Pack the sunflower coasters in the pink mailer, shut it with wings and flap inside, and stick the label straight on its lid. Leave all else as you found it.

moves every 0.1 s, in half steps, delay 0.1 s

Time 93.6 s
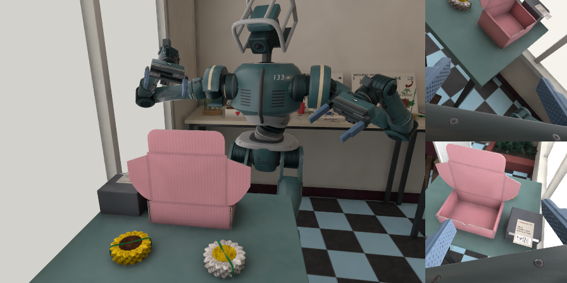C518 R463525465506548413406473479110e423543561 L580551440419552474457477588110e673565493

hold
R502498489503496501500
R507496471507492500500
R516494444512484499500
R525492418518476498500
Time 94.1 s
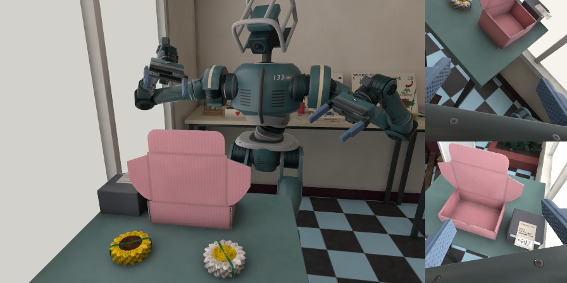C518 R464524461509551415407474474110e424544555 L580551440419552474457478588110e673565493

R529490404521470498500
R532488400522470500500
R532486400522470500500
R528486402522470500500
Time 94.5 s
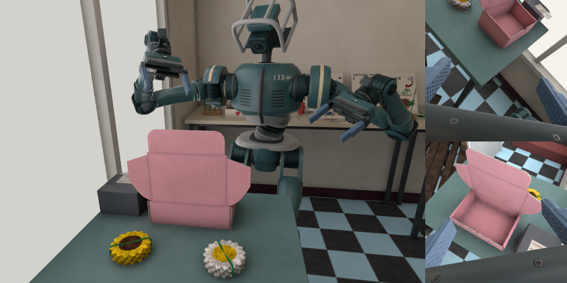C518 R471522440527564428415481451110e430543527 L580551440419552474457478588110e673565493

R525490418517474501500
R519494442512482499500
R509496467506490498500
R501498487
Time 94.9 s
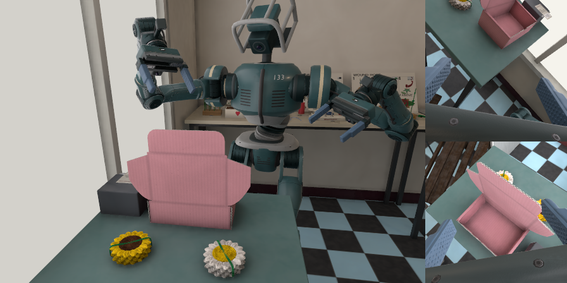C518 R476520424538572442425488435110e441534508 L580551440419552474457478588110e673565493

hold
hold
hold
R500496500 L500496500
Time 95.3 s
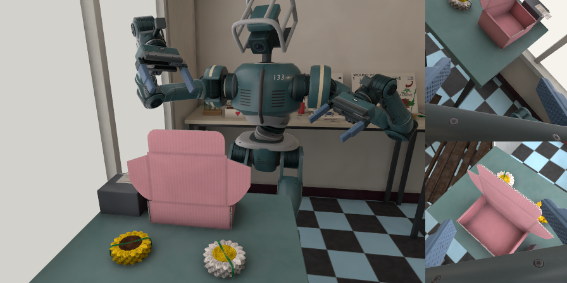C518 R476520423539572443425488434110e442533507 L580551440419552474457477588110e673565493

R500484500e503486498 L500484500e500484500
R500468500e503468498 L500468500e500468500
R500454500e502456499 L500454500e501456497
R500450500e502452496 L500450500e501452494
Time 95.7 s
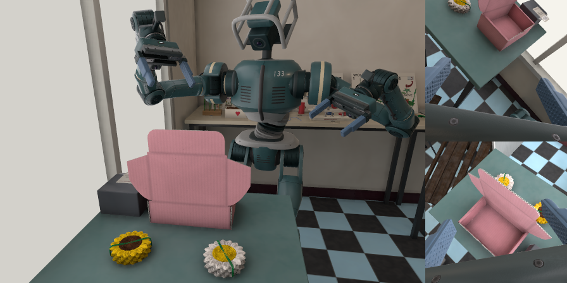C518 R476515423539572443425488435110e442530506 L580546440419552474457477588110e673562493

R500454500e503456498 L500454500e501456497
R500460500e500460500 L500462500e501460502
R500462500e500460500 L500462500e501460502
R500462500e500460500 L500462500e500462500
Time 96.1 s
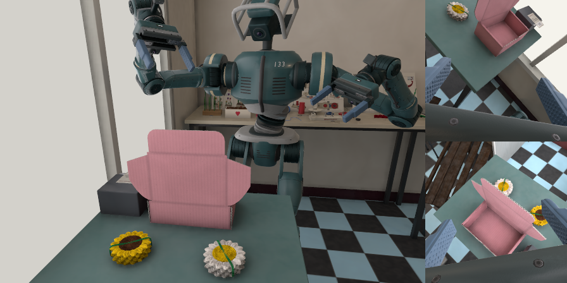C518 R476505423539572443425488435110e443520506 L580536440419552474457477587110e673552492

R500464500e500462500 L500462500e500464500
R500464500e500462500 L500464500e500464500
R500464500e500464500 L500464500e500464500
R500472500e498470501 L500472500e498470504
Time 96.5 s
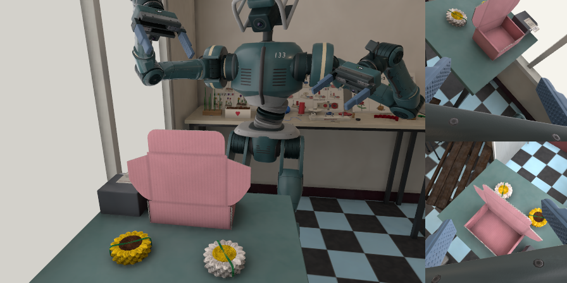C518 R476497423539572443425488435110e443512506 L580527440419552474457477588110e673543492

R500488500e497484502 Le497484507
L500498500
hold
hold
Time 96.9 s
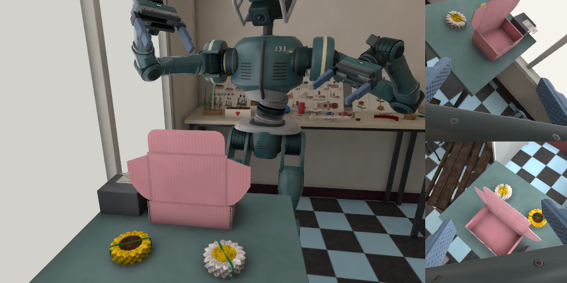C518 R476494423539572443425488435110e442508507 L580525440419552474457477588110e673540493

hold
hold
B508499506
B522497517
B537494529
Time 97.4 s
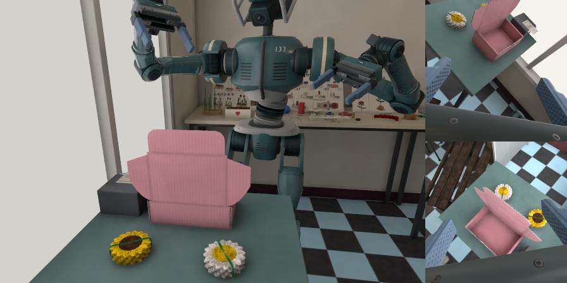C518 R476494423539572443426488434110e442508505 L580525440419552473457478587110e673540492

B548493537
B552493540
B549494538
B539495531
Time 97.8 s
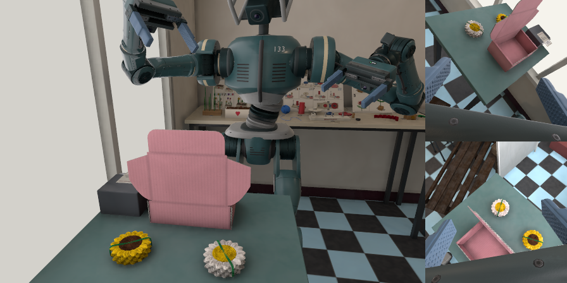C518 R481494397545572447433488427110e440508476 L583525425422552465448478582110e670540487

B526496521
hold
hold
hold
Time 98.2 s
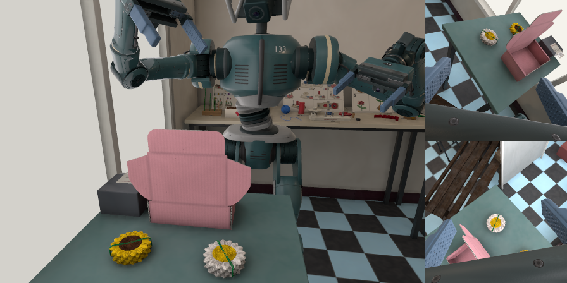C518 R487495380548572451438488422110e440508457 L586525415425552460443477579110e669540484

hold
hold
hold
hold
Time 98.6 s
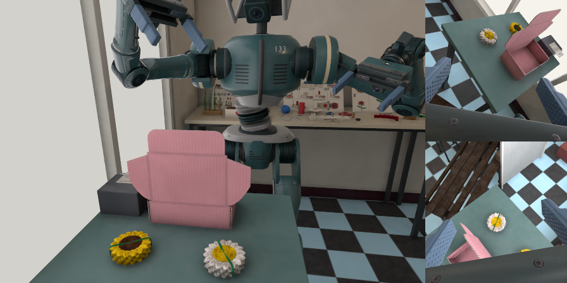C518 R487494382548572450438488423110e440508458 L586525416424552460443477579110e669540484

R493514499503496501500 L491502495498502501460
R484534498507494501500 L482504488498504501460
R472562497512488501500 L467506480496508500460
R461582495514484502500 L454506474492512501500
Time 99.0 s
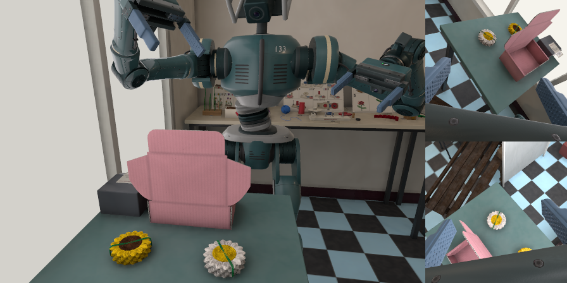C518 R485497381549574453439490421110e439509458 L584525415424551461444478580110e669539482

R456592493514486502500 L448508471492512501500
R453592492510488502500 L448508471492512501460
R455592491506492504500 L449508472492512501460
R454592490503494503500 L449510472492512501460
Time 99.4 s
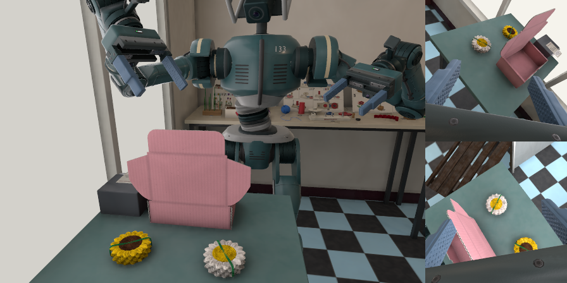C518 R476516380552578466448497414110e437515461 L574527409420549465452482586082e664540472

R453592488501496502500 L448510471492512501460
R453592488501496502500 L448510471490512502464
R452592490502496504500 L448510471490512502500
R454590490 L450510470492512501500
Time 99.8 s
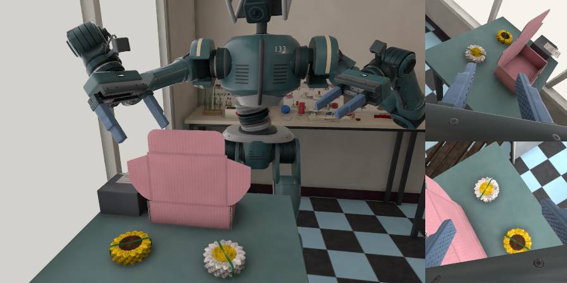C518 R466537378552580469452497412110e435523464 L562529402416546470460487591046e655545462

R453590488501498502500 L449508472492512501500
R454592490503496501500 L449508472492512501500
R458592499503496501500 L450510470492512501500
R462590508 L450510470492512501500
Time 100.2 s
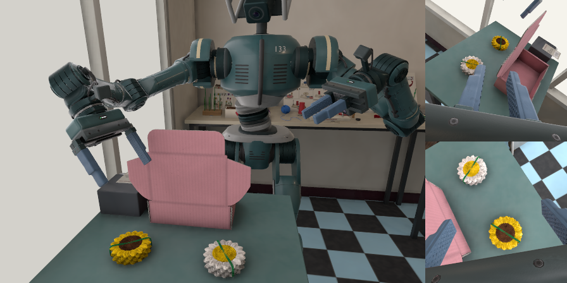C518 R455557376552581472455498411110e436527464 L551531396413543475469493595028e644548453

R468588521499498498500 L449508472492512501500
R472584530500498496500 L452508475492512501500
R479564527 L463508481494508501500
R488540516 L476504486496504502500
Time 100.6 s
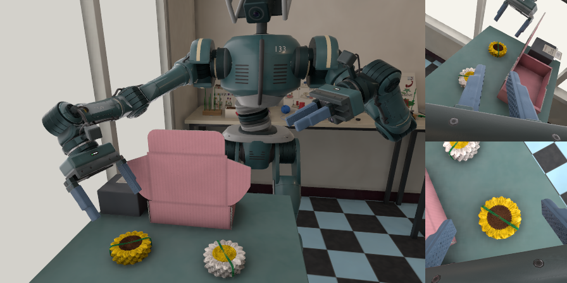C518 R448576380554580474457499410110e436534468 L540534390411541481479498598028e634549446

R495518509 L490500493498502501500
L499500498
hold
hold
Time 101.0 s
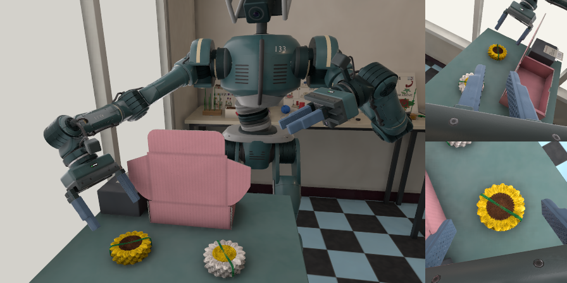C518 R446582383554580474457500410110e435536470 L537534388410541483481500598028e631549445

R505514496
R507530490
R511550486
R514562483
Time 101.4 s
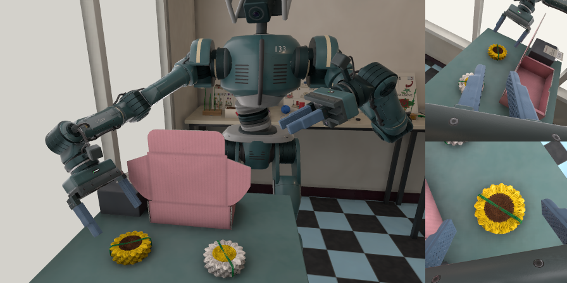C518 R447586381554580474457500410110e437537469 L537534388410541482481500598028e631549445

R518566486
R518558490500500500500
R513542494
R509528496
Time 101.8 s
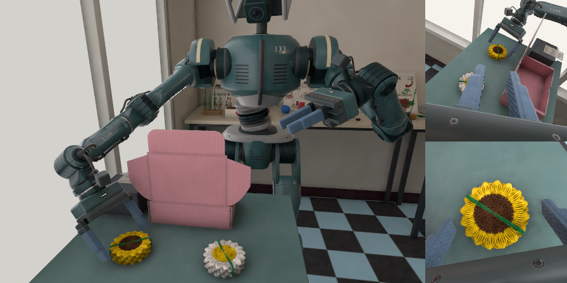C518 R451599379554580474457500410110e444539463 L537534388410541482481500598028e631549445

hold
hold
R500500500
R500502500500500500460
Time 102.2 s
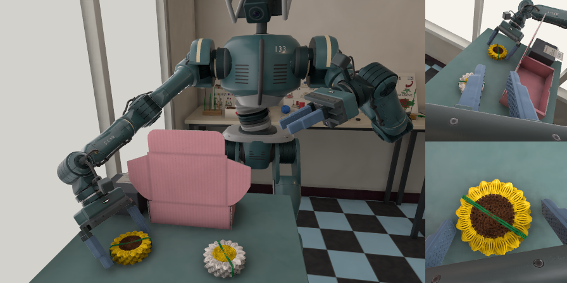C518 R452602378554580474457500410110e447539461 L537534388410541482481500598028e631549445

R500500500500500500460
R500498500500500500460
R500500500500500500465
hold
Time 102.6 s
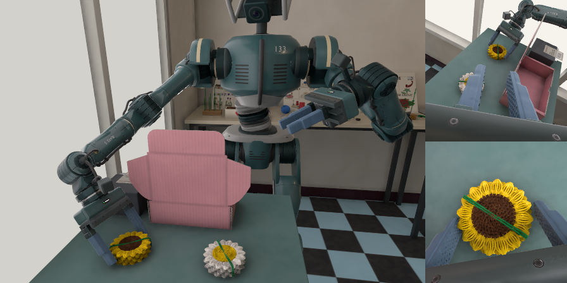C518 R452601378554580474457500410089e447539461 L537534388410541482481500598028e631549445

hold
R500500500
R496490502
R492476501
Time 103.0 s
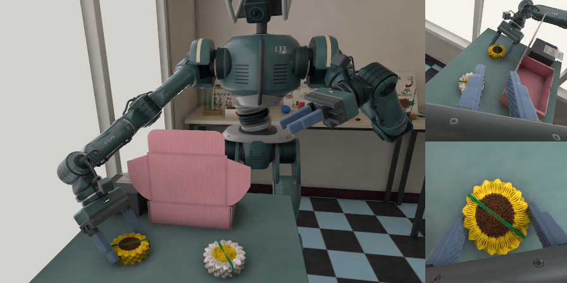C518 R452601378554580474457500410076e447539461 L537534388410541482481500598028e631549445

R486462502500506500500
R482454499500514500500
R480464494502524499500
R482478484503532501500e483510521
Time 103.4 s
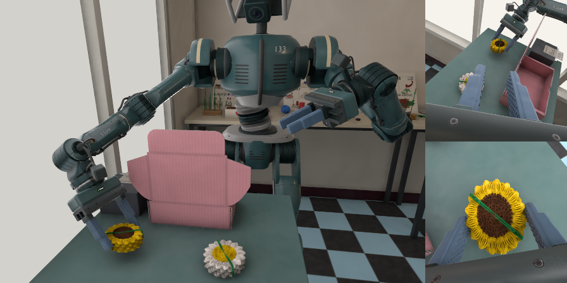C518 R449593378552580470450500413070e441539466 L537534388410541482481500598028e631549445

R483486481503536503496
R483486481503538501500
R481486482503538501500
R481486482503538501500
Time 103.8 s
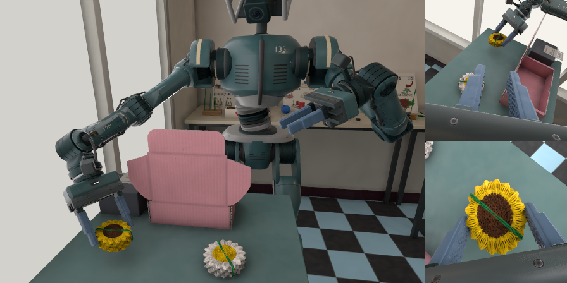C518 R445590375541582459429501430070e437540470 L537534388410541482481500598028e631549445

R483486481501538502500
R482486484502538504500
R482486484503538503500
R482486484503538501500
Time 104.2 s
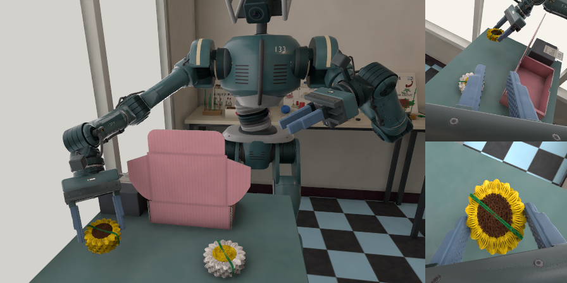C518 R441587371526583450412499453069e435540473 L537534388410541482481500598028e631549445

R482486484503538501500
R482486484503538501500
R482486484503538501500
R483486486503538503500
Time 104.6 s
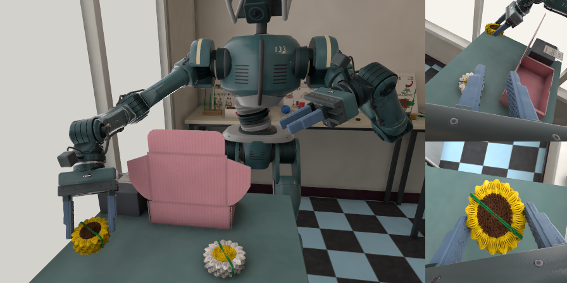C518 R437584367510584446402499480069e435539472 L537534388410541482481500598028e631549445

R483486486503538503500
R481486487503538501500
R483486492501538502500
R484482498501538502500
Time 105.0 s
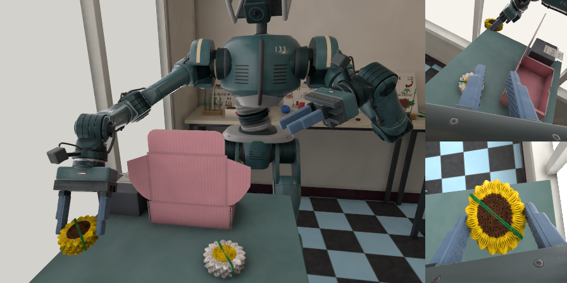C518 R433581364493585447400498509070e437537468 L537534388410541482481500598028e631549445

R489476516500536500500e499502503
R495468533497536499500
R497460552494538501500
R501458561494536501500
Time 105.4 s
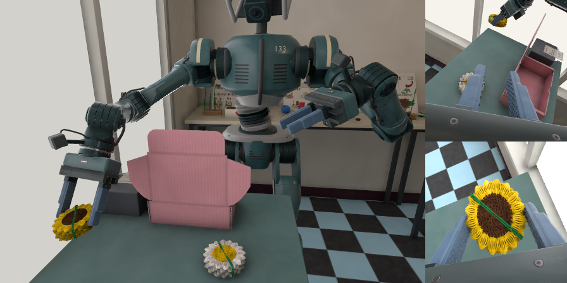C518 R431575369478584450407498536070e436537470 L537534388410541482481500598028e631549445

R502466554495528498500
R502478539497518497500
R502490519
R502498505500502500500
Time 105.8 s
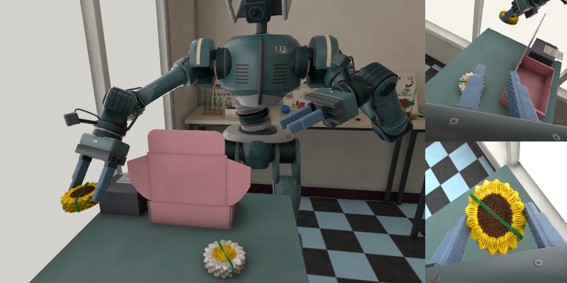C518 R432568379470582451415500552069e430537477 L537534388410541482481500598028e631549445

R500500500
hold
hold
R501500497 B499501499
R504500494 B499502497
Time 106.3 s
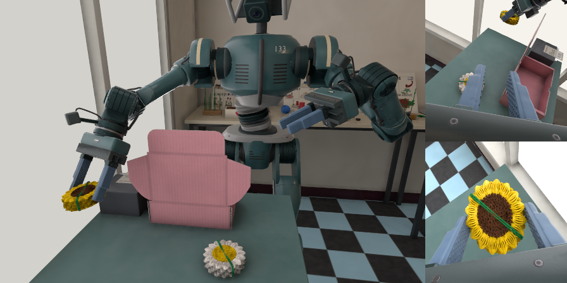C518 R432568379470582451415500552069e430537477 L537534388410541482481500598028e631549445

R507500490500498500500 L500500500 B499503494
R509500485500496500500 B499504492
R511500482500496500500 B499505490
R512498479500494500500 B499506488
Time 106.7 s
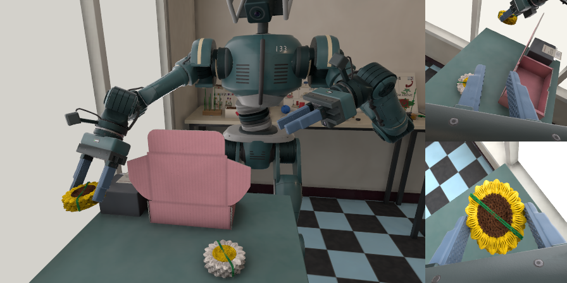C518 R432568379470582451415500552069e432537478 L536534389410541484483500598028e631549444

R513500476500494500500 B499507486
R517500474500494500500 B498508484
R519498471500494500500 B498509482
R520498469500492500500 B498510481
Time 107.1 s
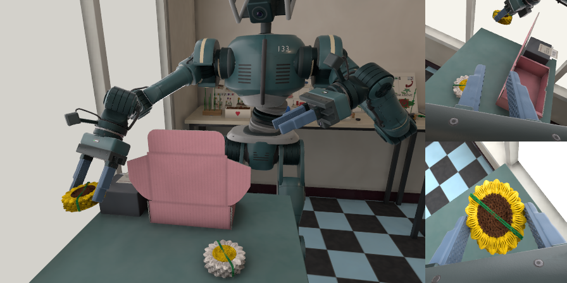C518 R432568379470582451415500552069e436537478 L533534389409541488487500599028e631549440

R521500466500492500500 B498511480
R521500463500492500500 B497511478
R523500464498490501500 B497511477
R523500463498490501500 B497511477
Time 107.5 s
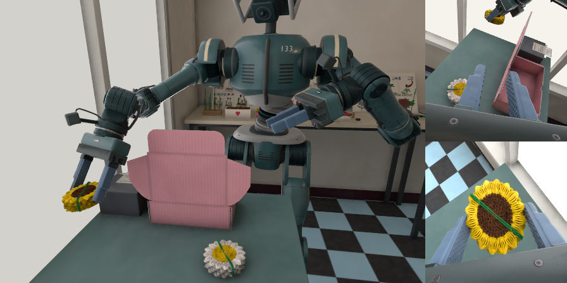C518 R432568379470582452415500553069e442536479 L529534391409541494494500600028e630549436

R524500462500490500500 B498512477
R525500461500490500500 B498512477
R524500460500492500500 B497512477
R523500462499492498500 B497512477
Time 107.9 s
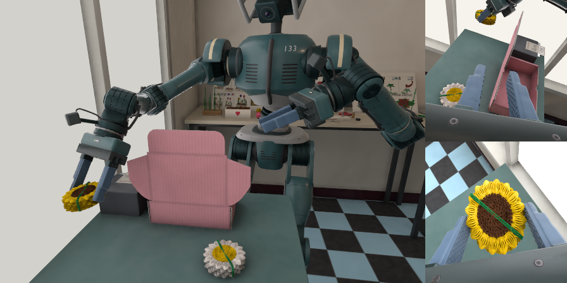C518 R432568379470582451415499552069e449534480 L525534392409541501501500600028e629549430

R523498464499490498500 B497512477
R523500463500490500500 B498511478
R522500466500492500500 B498510479
R519500469500494500500 B498510480
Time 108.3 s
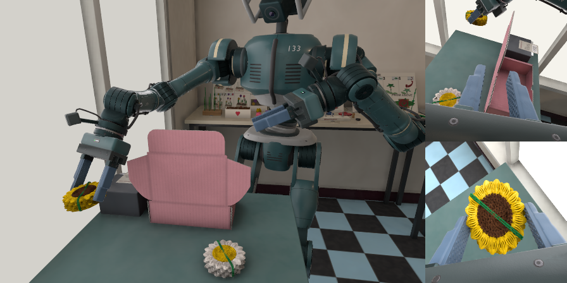C518 R432568379470582451415500552069e457531480 L522534395409541507507500600028e628549425

R519500469498494501500 B498510482
R518500472498492501500 B498509484
R514500474500494500500 B498507485
R511500479500496500500 B498506486
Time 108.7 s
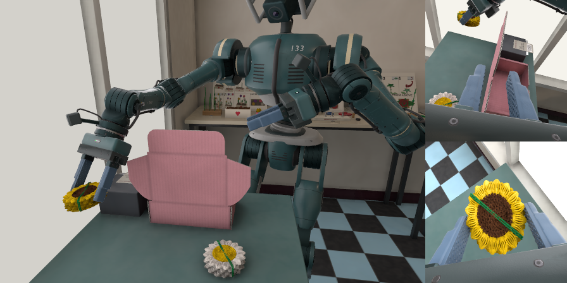C518 R432568379470582451415500552069e464528479 L519534396409541512513500599028e626549421

R511498482500496500500 B499506489
R509500486500496500500 B499505491
R509500489 B499503494
R503500494500498500500 B499502496
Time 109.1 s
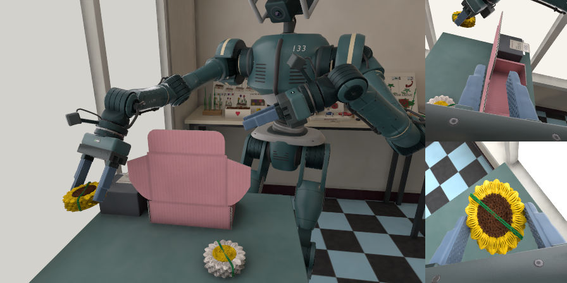C518 R431568379469582451415500553069e469526478 L517534397410541515516500599028e625549418

hold
R501500499
hold
hold
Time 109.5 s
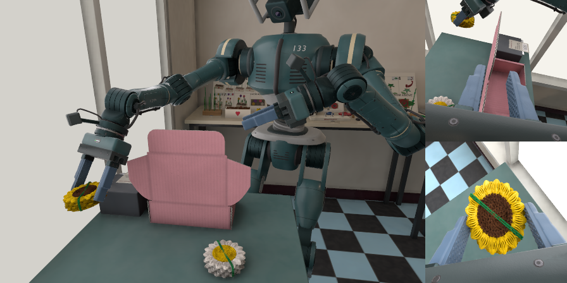C518 R432568379470582451415500553069e470525478 L517534398410541515517500599028e625549418

R498498518500496497500 L497502500
R494494540502492493500 L493504501
R488490571504486487500 L486508503
R486488595507480485500 L483510503
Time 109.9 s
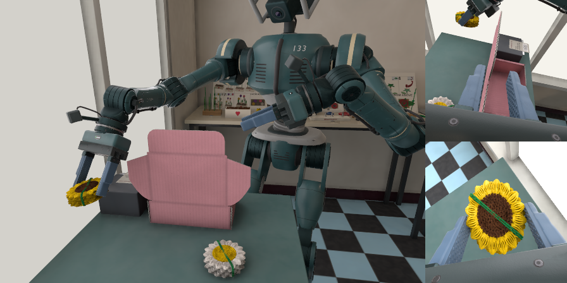C518 R431568385474583451413502549069e466528483 L516535398410541515517500599028e624549418

R486488609507478482500 L480512503
R490488607507478482500 L480512503
R499490596507478485500 L482512501
R510496585504480487500 L482510501
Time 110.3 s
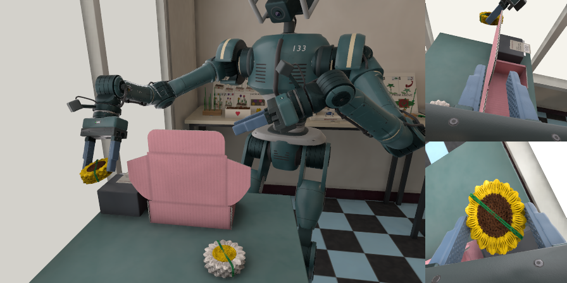C518 R429565408493588453407511536069e453533502 L512537398410541515517500599028e622550418

R526502570504480490500 L482510501
R540508556503480494500 L482510501
R555514539503482500500 L483510503500502500500
R569520525503484503500 L483510503
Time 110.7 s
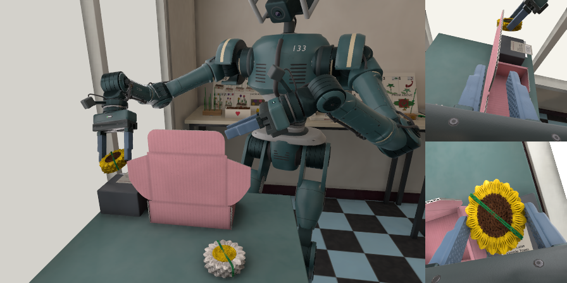C518 R435566422504589455404516522069e448535517 L507540399410541515517500599028e618551418

R585526510500484506500 L484508501
R595530497497484508500 L484506501
R602532490498484510500 L486508503
R603532489497484511500e521534485 L486508503
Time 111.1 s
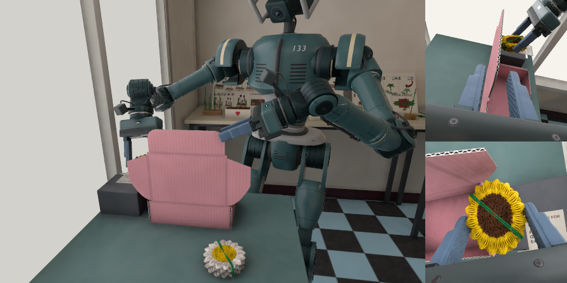C518 R454572423505589455401510510069e448540521 L504541399410541516518500598028e615551419

R603534489497486511500 L487506501
R601536488496486510500 L486504503
R588542487497488508500 L486506503
R572552485500490506500 L487508501
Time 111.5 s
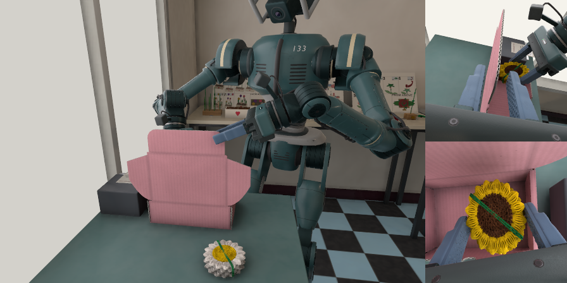C518 R476580421503588453400502499069e453547517 L501543400410541516517500598028e613551419

R548558484 L487506501
R526564486 L487506504
R511562492 L487506504
R503552497 L487506501
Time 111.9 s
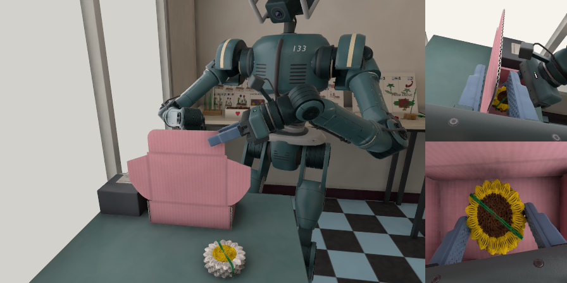C518 R486593418503589454400501496069e459553514 L498544400410541516518500598028e611552419

R500538500499500501500 L490504501
R500524500 L493502501
R500512500
hold
